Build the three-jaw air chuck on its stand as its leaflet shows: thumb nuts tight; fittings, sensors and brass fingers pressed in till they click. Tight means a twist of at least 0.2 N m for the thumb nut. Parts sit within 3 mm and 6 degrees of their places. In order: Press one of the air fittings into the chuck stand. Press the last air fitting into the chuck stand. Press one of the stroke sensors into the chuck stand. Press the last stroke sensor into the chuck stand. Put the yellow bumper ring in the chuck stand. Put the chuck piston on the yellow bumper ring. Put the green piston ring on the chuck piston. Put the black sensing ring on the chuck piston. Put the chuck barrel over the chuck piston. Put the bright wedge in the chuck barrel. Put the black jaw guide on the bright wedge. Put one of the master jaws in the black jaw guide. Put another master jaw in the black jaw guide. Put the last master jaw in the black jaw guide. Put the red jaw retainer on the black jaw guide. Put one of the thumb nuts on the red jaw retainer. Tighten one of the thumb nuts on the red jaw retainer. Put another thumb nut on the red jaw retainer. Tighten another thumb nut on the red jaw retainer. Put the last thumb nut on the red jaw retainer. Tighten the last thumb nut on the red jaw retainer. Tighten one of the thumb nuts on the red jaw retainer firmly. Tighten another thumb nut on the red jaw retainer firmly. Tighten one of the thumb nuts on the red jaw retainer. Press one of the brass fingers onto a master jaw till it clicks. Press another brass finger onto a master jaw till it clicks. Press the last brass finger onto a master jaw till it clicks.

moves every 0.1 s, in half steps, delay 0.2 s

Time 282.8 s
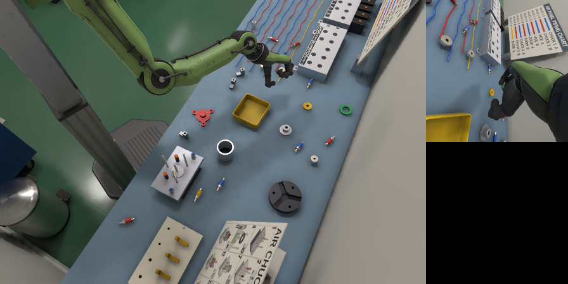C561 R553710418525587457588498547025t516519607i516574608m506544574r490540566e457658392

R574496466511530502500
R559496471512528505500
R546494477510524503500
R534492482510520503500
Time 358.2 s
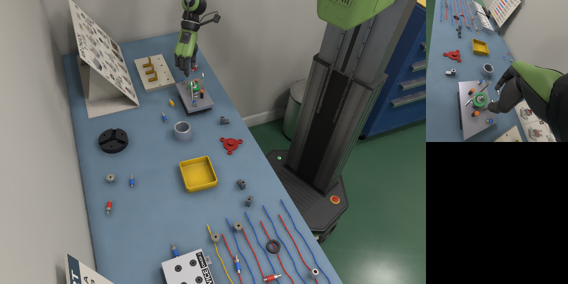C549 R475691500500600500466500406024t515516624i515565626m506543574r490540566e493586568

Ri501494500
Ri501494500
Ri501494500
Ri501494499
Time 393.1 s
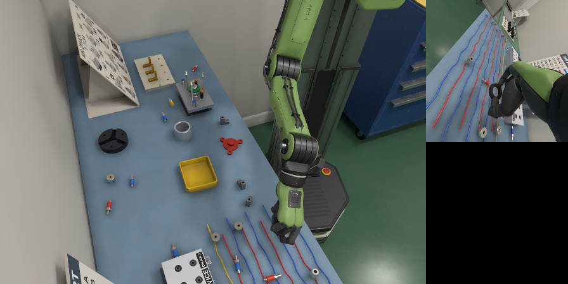C549 R536703353466594496511500401020t517522607i517570608m506544565r490542557e545654451

B500500498
B500500490
B500500478
R498500502 B500500465
B500500455
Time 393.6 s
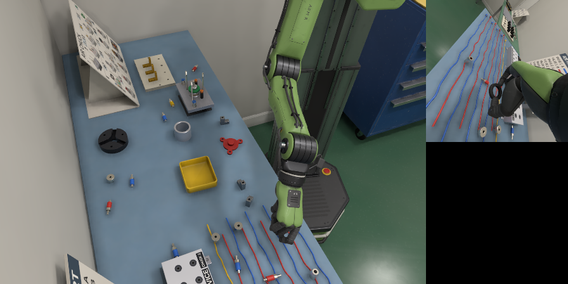C549 R535703353466594497510500401020t517522607i517570608m506544565r490542557e545654452

R498500502 B500500445
B500500437
B500500431
R500498500 B500500425
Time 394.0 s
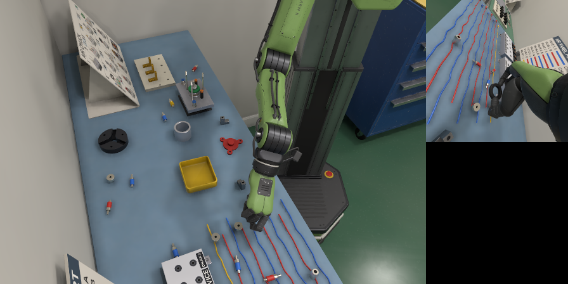C549 R513703366466594502495500400020t517522607i517570608m506544565r490542557e537654463

R498498502 B500500422
B500500420
R500500502 B500500420
B500500421
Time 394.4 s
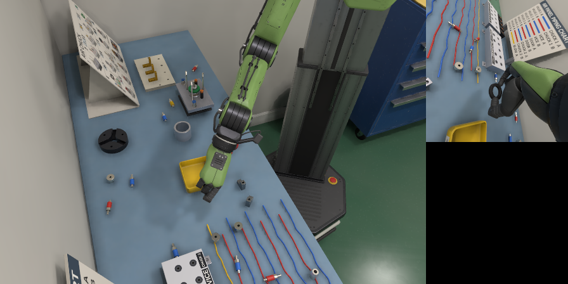C549 R488703387467594508476500403020t517522607i517570608m506544565r490542557e531654476

B500500425
B500500431
B500500438
B500500447
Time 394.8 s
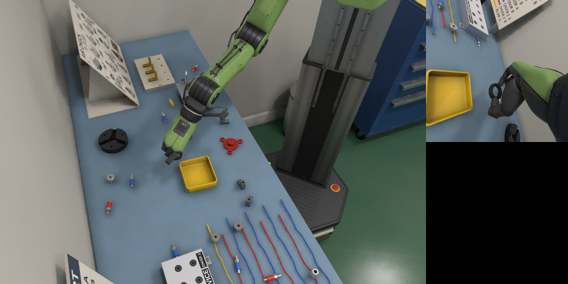C549 R462703421470594517452500412020t517522607i517570608m506544565r490542557e526654498

R500498498 B500500456
B500500466
R500500498 B500500478
R502500498 B500500490
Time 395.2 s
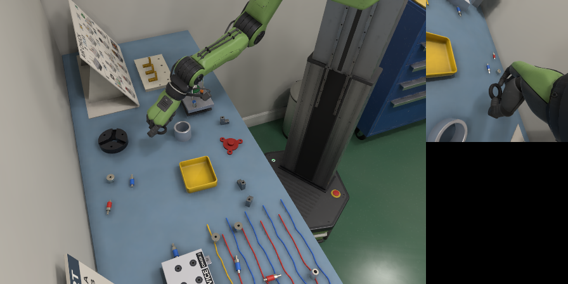C549 R451703443473594521440500420020t517522607i517570608m506544565r490542557e526654509

R502498496
hold
hold
hold
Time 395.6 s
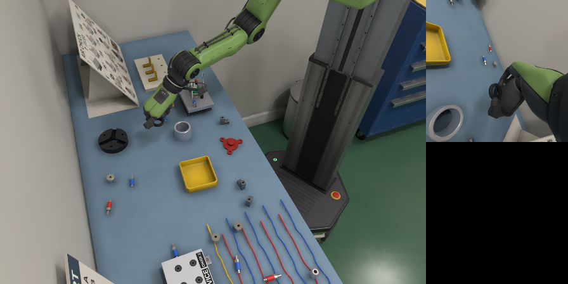C549 R450703448474594521437500422020t517522607i517570608m506544565r490542557e526654510

hold
R500498500
R500490500e500490500
R500480500e500480500
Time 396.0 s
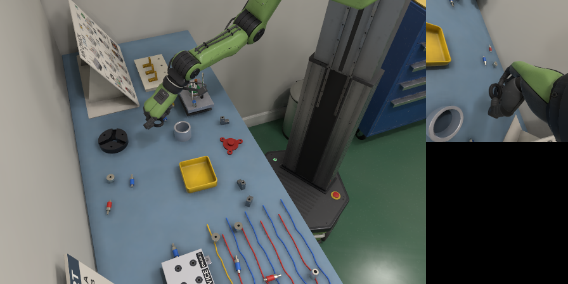C549 R450703447474594521438500422020t517522607i517570608m506544565r490542557e526654510

R500482500e500480500
R502492500
hold
hold
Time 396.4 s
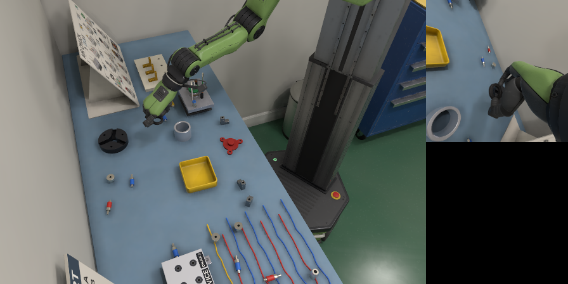C549 R450700447473594521438500422020t517522607i517570608m506544565r490542557e526651510

hold
R500494520500504500500
R500490542500510500500
R502484564502514500500
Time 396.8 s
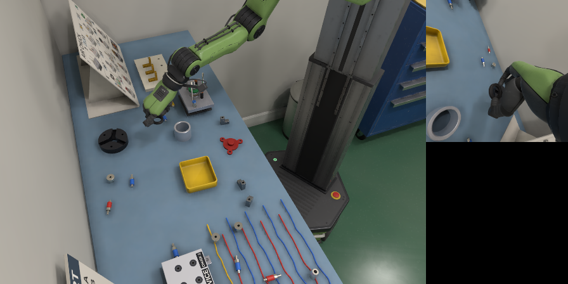C549 R450700448474594521437500422020t517522607i517570608m506544565r490542557e526651512

R506478576502516502500
R512470584502518502500
R518466586502518504500
R524460584502518504500
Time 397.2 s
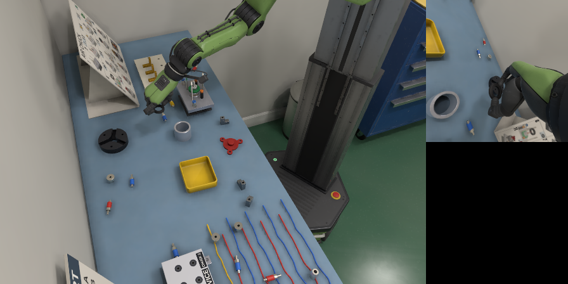C549 R450696459475594525431500428020t517522607i517570608m506544565r490542557e526652521

R532458580500518504500
R542460576500514504500
R550468572502510502500
R556492566500504500500
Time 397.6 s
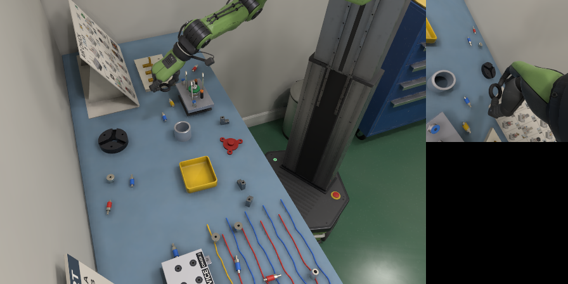C549 R457687479476593528421498439020t517522607i517570608m506544565r490542557e527647546

R558518560500496498500
R554538550498492496500
R544548538498490494500
R536548528498490494500
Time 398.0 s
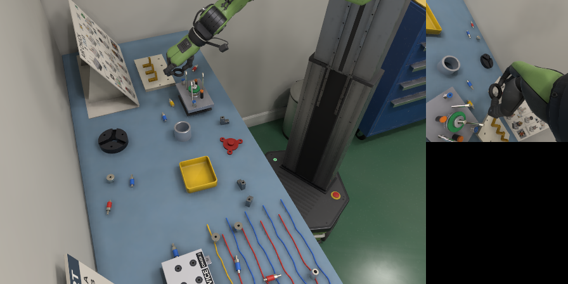C549 R467686492475593528420497440020t517522607i517570608m506544565r490542557e529640560

R530542522498490494500
R524532518498492496500
R520524516500494496500
R512514510
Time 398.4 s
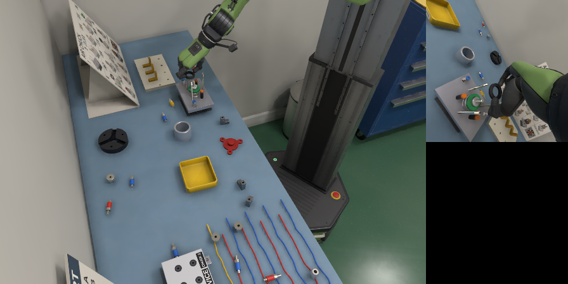C549 R475695498477594525425499434020t517522607i517570608m506544565r490542557e534636569

hold
hold
hold
hold
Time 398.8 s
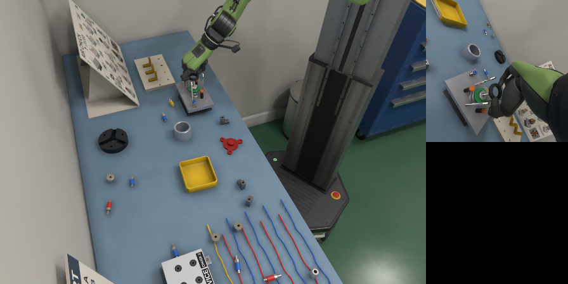C549 R477699500478594524427500432020t517522607i517570608m506544565r490542557e536635571

hold
R502498502
hold
hold
hold
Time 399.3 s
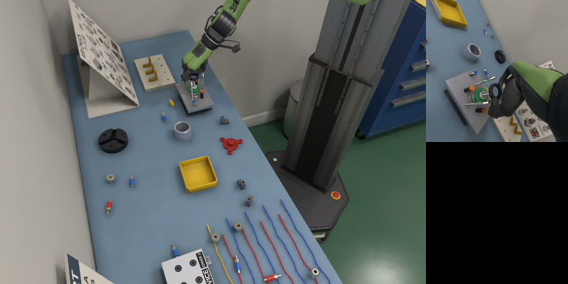C549 R477698501478595524427500432020t517522607i517570608m506544565r490542557e536635571

R500504500
R500512500e500510500
R500518500e498518502
R500516500e498516502
hold
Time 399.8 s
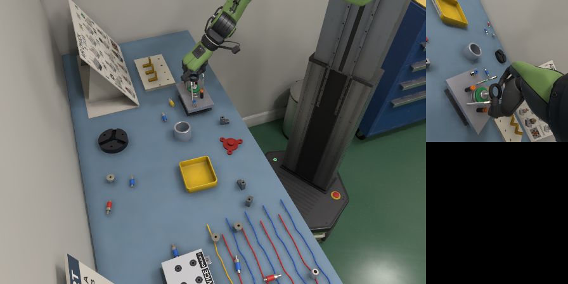C549 R477700501478595524427500432020t517522607i517570608m506544565r490542557e536636571

hold
R502498498
Rt499503498
hold
hold
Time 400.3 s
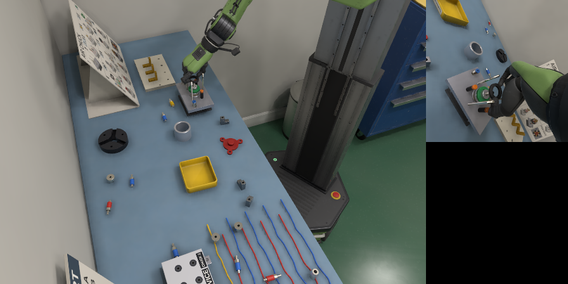C549 R477702501478595524427501432020t517522607i517570608m506544565r490542557e536638571

hold
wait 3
R500502500500498500500
R500506502
R500510504500496500500
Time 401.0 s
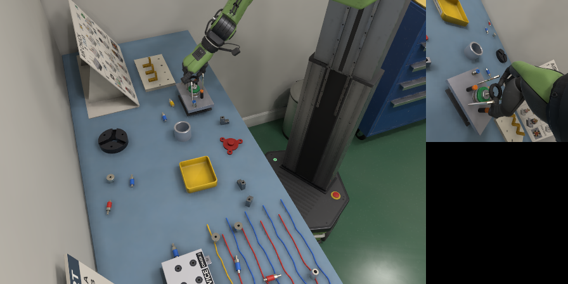C549 R477702501478595524427500432020t517522607i517570608m506544565r490542557e536638571

R502512502
R502510502500496500500
hold
R500502500
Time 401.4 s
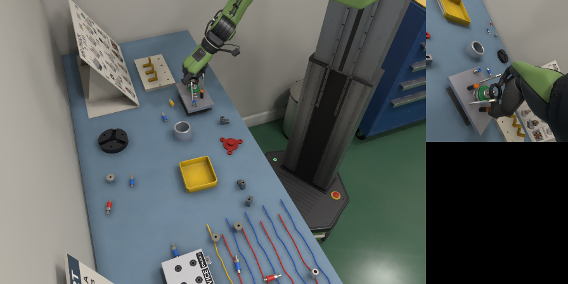C549 R477703501478594524428501430020t517522607i517570608m506544565r490542557e537638571

hold
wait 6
Rt500502499i500498499
Rt500499500i500499500
Rt500498500i500501500
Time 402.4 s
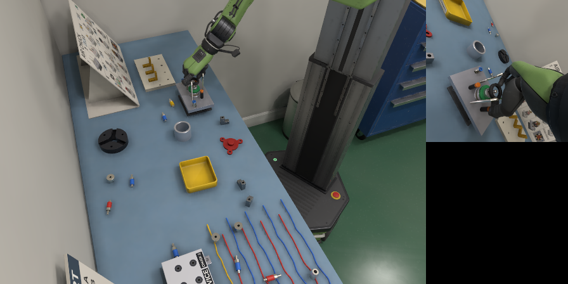C549 R477704501477594524429500430020t517522607i517570608m506544565r490542557e537638571

Rt500497500i500503500
Rt498496500i500504500
Rt499497500i499505500m500500503r500499503
Rm500499506r500499505
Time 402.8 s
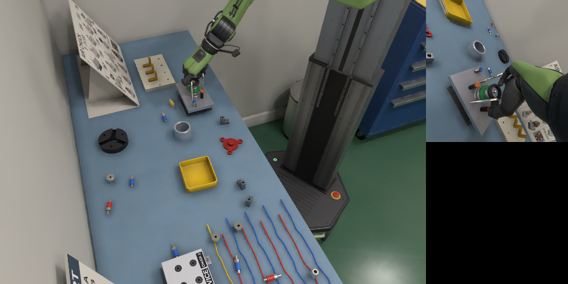C549 R477704501477594523429500430023t517520607i517572608m506544565r490542557e537638571

Rm500499507r500499506
Rt500501500m500500506r500499505
Rr500499504
Rm500500502
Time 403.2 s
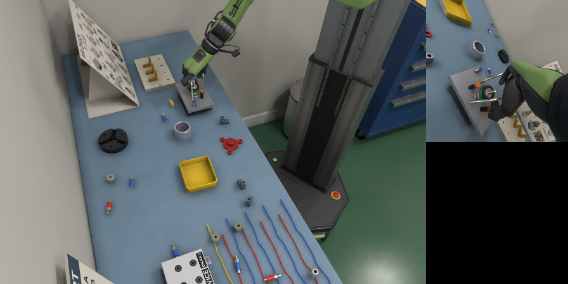C549 R478704501477594523429500430027t516517607i516576608m506543570r490541562e537638571

hold
Rm500500501
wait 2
R500480498500506500500
R500462498500512500500
R500470500
